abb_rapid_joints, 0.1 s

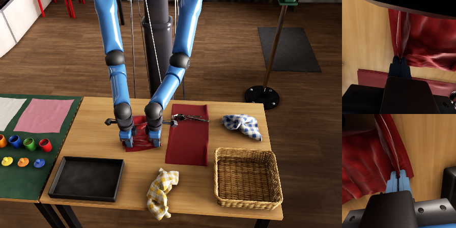R joints -17 29 59 0 -88 -73, 581 -60 27, 0 0 -100, 100 0 0, 6. L joints -16 26 64 0 -90 -74, 570 73 26, 0 0 -100, -100 0 0, 3. Torso joints 716. Base. Camera 1457 268 1156, -69 -9 -72, -10 99 -3
T_ROB_R: MoveAbsJ [-17.3,28.8,59.1,0.0,-87.6,-72.9], vmax, fine, tool0;
T_ROB_R: g_MoveTo 6.5;
T_ROB_L: MoveAbsJ [-16.3,25.8,63.9,-0.1,-89.5,-73.8], vmax, fine, tool0;
T_ROB_L: g_MoveTo 3.3;
Set_torso [715.6];
Set_base [0.0,0.0,0.0];

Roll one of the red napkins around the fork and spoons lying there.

T_ROB_R: MoveAbsJ [-17.7,24.2,71.2,-0.3,-94.4,-72.5], vmax, fine, tool0;
T_ROB_R: g_MoveTo 4.1;
T_ROB_L: MoveAbsJ [-17.1,22.2,74.1,-0.2,-95.5,-73.0], vmax, fine, tool0;
T_ROB_L: g_MoveTo 4.7;
Set_base [0.0,-0.1,0.0];
